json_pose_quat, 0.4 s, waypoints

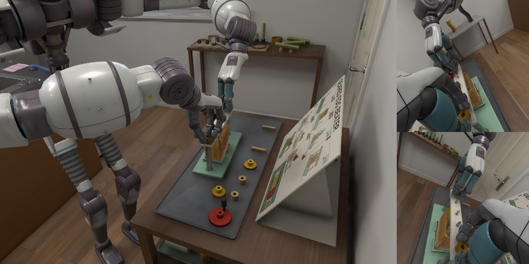R 637 101 154, 0 4 -100, 4 100 4, 17, tips 20 39 153, 34 77 154, 9 76 153. L 561 300 153, 3 -5 -100, -43 90 -5, 17, tips 21 -39 153, 34 -77 155, 9 -76 154. Base. Camera 1102 -402 605, -59 60 -54, 74 67 -6
{"right": {"position": [0.637, 0.101, 0.154], "rotation": [0.001, -0.020, -1.000, -0.020], "gripper": 0.017, "thumb": [0.020, 0.039, 0.153], "index": [0.034, 0.077, 0.154], "middle": [0.009, 0.076, 0.153]}, "left": {"position": [0.561, 0.300, 0.153], "rotation": [0.008, -0.218, 0.976, -0.026], "gripper": 0.017, "thumb": [0.021, -0.039, 0.153], "index": [0.034, -0.077, 0.155], "middle": [0.009, -0.076, 0.154]}, "base": [0.000, 0.000, 0.000]}

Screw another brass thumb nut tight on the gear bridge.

{"right": {"position": [0.636, 0.102, 0.154], "rotation": [-0.004, -0.273, -0.962, -0.023], "gripper": 0.003, "thumb": [0.023, 0.054, 0.149], "index": [0.033, 0.073, 0.153], "middle": [0.009, 0.071, 0.152]}, "left": {"position": [0.560, 0.299, 0.154], "rotation": [-0.002, 0.035, 0.999, -0.025], "gripper": 0.003, "thumb": [0.023, -0.057, 0.148], "index": [0.032, -0.067, 0.152], "middle": [0.009, -0.071, 0.152]}}
